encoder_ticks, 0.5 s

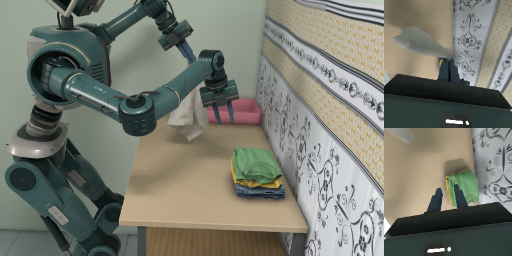R joints 79 43 -63 97 -103 89 -40, 546 -180 204, 31 20 -93, 95 -4 31, 29. L joints 125 19 -90 109 86 -88 -17, 441 4 353, 62 -3 -79, 74 -30 60, 2. Torso joints 340. Base. Camera 341 -1385 646, 8 93 -37, 100 -6 6
2943,2537,1333,3148,876,3063,1595,29,3467,2261,1023,3287,3032,1042,1850,2,340,0,0,2048

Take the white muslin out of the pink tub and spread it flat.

2943,2536,1332,3147,876,3063,1595,29,3522,2214,1063,3212,3096,1003,1824,4,340,0,0,2048
